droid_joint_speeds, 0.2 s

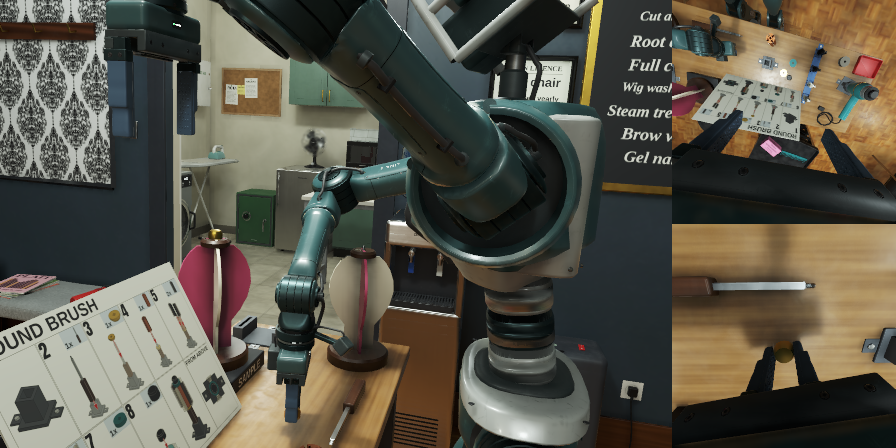R joints 76 9 -119 97 -110 63 -95, 337 3 839, 1 0 -100, -22 98 0, 26. L joints 138 52 -109 94 -59 108 -138, 413 286 1319, 1 -1 -100, 0 100 -1, 110. Torso joints 499. Base. Camera 59 831 1333, 25 -95 -18, -96 -26 5

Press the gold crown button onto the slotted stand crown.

[0.44, 0.26, 0.23, 0.56, 0.31, 0.29, 0.05, 0.99, 0.00, 0.00, 0.00, 0.00, 0.00, 0.00, 0.00, 0.00, 0.000, 0.000, 0.000, 0.00]
